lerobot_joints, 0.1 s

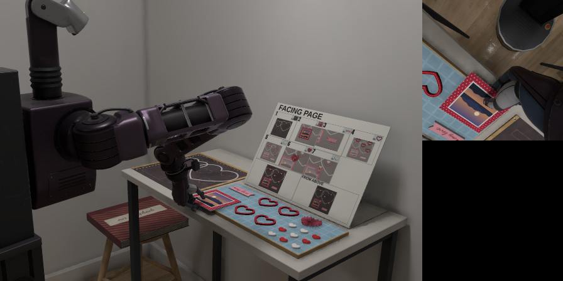R joints 101 22 -128 120 58 -64 -62, 467 -71 24, 85 -14 -50, -50 8 -86, 6, tips 13 26 105, 13 53 106, 5 37 62, -8 34 55, -18 33 50. Torso joints 598. Base. Camera -440 -921 564, 72 64 -27, 67 -74 1
{"j1.pos": 101.3, "j2.pos": 22.1, "j3.pos": -128.0, "j4.pos": 119.8, "j5.pos": 57.5, "j6.pos": -64.4, "j7.pos": -61.7, "grip.pos": 7, "thumb_x.pos": 12.9, "thumb_y.pos": 26.5, "thumb_z.pos": 104.7, "index_x.pos": 12.7, "index_y.pos": 53.1, "index_z.pos": 105.7, "middle_x.pos": 5.0, "middle_y.pos": 36.6, "middle_z.pos": 62.5, "ring_x.pos": -8.2, "ring_y.pos": 33.7, "ring_z.pos": 55.2, "little_x.pos": -18.1, "little_y.pos": 32.6, "little_z.pos": 49.6, "t1.pos": 597.7, "forward.pos": 0.0, "left.pos": 0.0, "turn_left.pos": 0.0}

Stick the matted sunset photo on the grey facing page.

{"j1.pos": 101.4, "j2.pos": 22.1, "j3.pos": -128.0, "j4.pos": 119.9, "j5.pos": 57.6, "j6.pos": -64.4, "j7.pos": -61.7, "grip.pos": 3, "thumb_x.pos": 12.8, "thumb_y.pos": 31.5, "thumb_z.pos": 104.7, "index_x.pos": 12.5, "index_y.pos": 55.5, "index_z.pos": 105.7, "middle_x.pos": 5.3, "middle_y.pos": 36.8, "middle_z.pos": 62.7, "ring_x.pos": -8.3, "ring_y.pos": 34.0, "ring_z.pos": 55.6, "little_x.pos": -17.9, "little_y.pos": 32.6, "little_z.pos": 50.0, "t1.pos": 597.7, "forward.pos": 0.0, "left.pos": 0.0, "turn_left.pos": 0.0}
